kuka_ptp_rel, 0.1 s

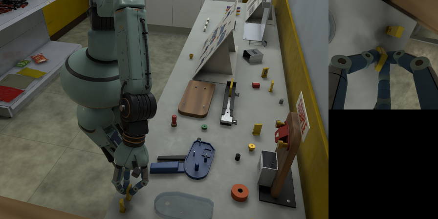R joints 58 46 96 -19 22 143, 240 -536 38, -7 -32 -95, -100 7 5, 5, tips 0 -15 146, 8 5 145, -5 5 147. Torso joints 280. Base. Camera 463 -983 704, -20 76 -62, 97 25 0

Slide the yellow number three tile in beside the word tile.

GRIP(11.9)
SET_thumb({thumb_x 0.0, thumb_y 3.2, thumb_z -2.6})
SET_index({index_x -2.7, index_y -1.9, index_z -2.8})
SET_middle({middle_x 2.9, middle_y -2.3, middle_z -3.4})
